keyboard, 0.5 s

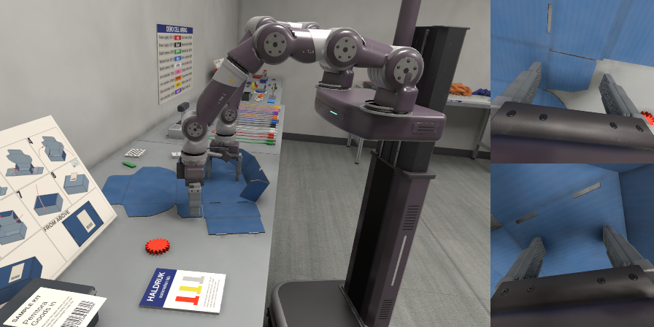R -48 463 1073, 0 100 0, 100 0 -3, 90. L -117 445 838, -1 100 6, 18 6 -98, 90. Base. Camera 478, 2 36 93, 100 -6 0

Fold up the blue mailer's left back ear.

L> a2 f16 s1
